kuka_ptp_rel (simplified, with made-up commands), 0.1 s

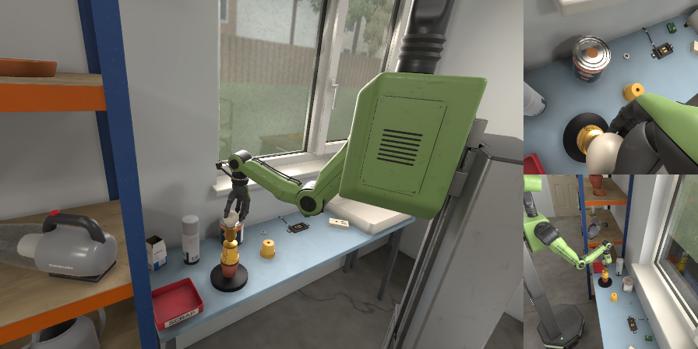R joints 25 3 84 -108 91, 533 -170 295, 3 56 -83, -3 -83 -56, 52, tips 16 12 124, 21 79 125, 4 80 125, -12 76 121. Torso joints 937. Base. Camera 55 555 812, 42 -83 -36, -88 -47 7

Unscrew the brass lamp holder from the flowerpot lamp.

PTP_REL {A1 1.41, A2 -0.12, A3 -2.49, A4 1.14, A5 -11.78}
GRIP(37.3)
